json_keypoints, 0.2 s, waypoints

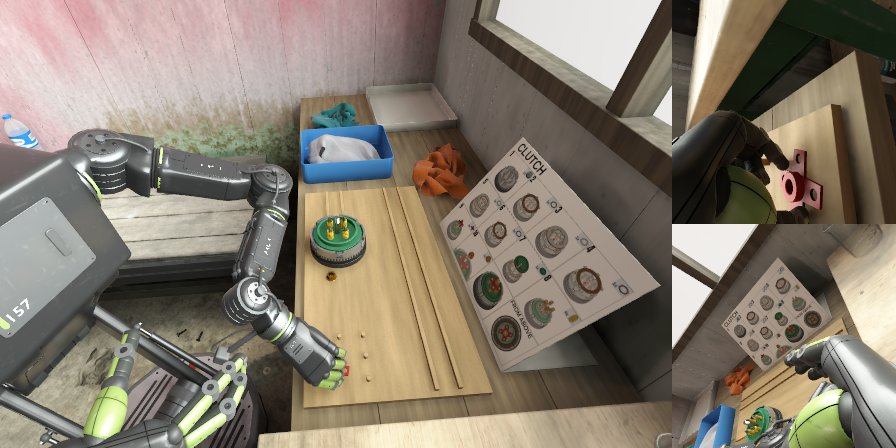R 427 -49 1134, -19 97 -11, 96 16 -24, 96, tips 15 -12 123, 21 106 124, 4 106 125, -13 107 122, -28 104 102. L 521 109 827, 30 41 -86, -81 58 -1, 23, tips 15 -20 125, 15 -73 125, 6 -44 74, -10 -40 66, -21 -40 59. Base. Camera 648 -151 1477, -26 68 -69, 95 32 -4
{"right": {"points": [450.2, -166.1, 1147.4, 371.4, -58.6, 1147.7, 482.4, -39.7, 1119.8], "thumb": [14.9, -12.0, 123.1], "index": [21.1, 105.6, 124.2], "middle": [3.9, 106.3, 125.3], "ring": [-12.6, 106.7, 121.6], "little": [-28.1, 104.4, 102.2]}, "left": {"points": [485.1, 59.3, 929.7, 503.5, 121.5, 826.5, 538.7, 96.4, 826.7], "thumb": [14.9, -20.1, 124.6], "index": [15.1, -72.7, 125.3], "middle": [6.2, -43.8, 74.2], "ring": [-10.0, -40.3, 66.2], "little": [-21.4, -39.5, 59.3]}, "base": [0.0, 0.0, 0.000]}

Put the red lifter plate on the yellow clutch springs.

{"right": {"points": [450.1, -166.0, 1147.5, 371.4, -58.5, 1147.7, 482.4, -39.7, 1119.9]}, "left": {"points": [485.0, 59.4, 929.7, 503.5, 121.5, 826.4, 538.6, 96.4, 826.7], "thumb": [14.8, -20.3, 124.4], "index": [14.9, -72.8, 125.0], "middle": [6.1, -43.9, 74.3], "ring": [-9.9, -40.4, 65.7], "little": [-20.9, -39.7, 59.5]}, "base": [0.0, -0.2, 0.000]}
